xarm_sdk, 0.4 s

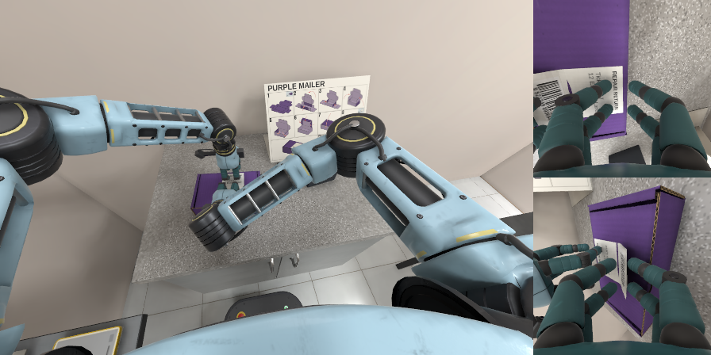R 435 48 95, 73 -9 -68, -67 7 -74, 13, tips 19 -14 131, 19 15 131, -19 15 131, -19 -14 131. L 540 39 90, 19 -2 -98, 98 -10 19, 20, tips 19 15 131, 19 -21 133, -19 -20 133, -19 15 131. Base. Camera 127 -12 569, 60 -10 -79, -16 -99 0
right.set_servo_cartesian([435.3, 47.6, 94.8, -132.6, -0.3, -96.4])
right.set_gripper_position(98)
right.move_thumb(18.6, -14.5, 130.5)
right.move_index(18.6, 14.6, 130.8)
right.move_middle(-18.6, 14.5, 130.7)
right.move_ring(-18.6, -14.5, 130.9)
left.set_servo_cartesian([539.7, 38.6, 90.0, 168.8, 0.1, 84.0])
left.set_gripper_position(152)
left.move_thumb(18.5, 15.4, 131.2)
left.move_index(18.6, -20.7, 132.8)
left.move_middle(-18.6, -20.3, 132.9)
left.move_ring(-18.6, 15.2, 131.1)
base.move(0.0, 0.0, 0.0)

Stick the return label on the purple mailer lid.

right.set_servo_cartesian([425.5, 48.5, 97.1, -132.6, -0.3, -96.4])
right.set_gripper_position(101)
right.move_thumb(18.6, -14.2, 130.6)
right.move_index(18.6, 14.9, 130.7)
right.move_middle(-18.6, 14.6, 130.6)
right.move_ring(-18.6, -14.0, 130.7)
left.set_servo_cartesian([539.2, 39.2, 86.0, 168.7, 0.1, 84.0])
left.set_gripper_position(157)
left.move_thumb(18.5, 15.2, 131.2)
left.move_index(18.6, -20.9, 132.7)
left.move_middle(-18.6, -21.5, 132.3)
left.move_ring(-18.6, 14.5, 130.7)
base.move(0.1, 0.2, 0.0)
